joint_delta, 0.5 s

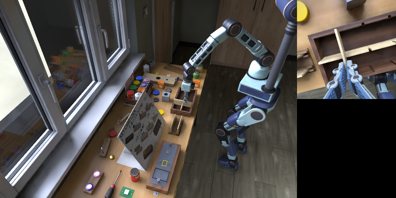R joints -44 44 6 95 -7 41 35, 386 393 92, 0 -1 -100, 30 -95 1, 4. Torso joints 355. Base. Camera -166 1540 1214, 46 -59 -66, -80 -59 -3

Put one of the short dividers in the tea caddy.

R495513496498496490506496 B500500500
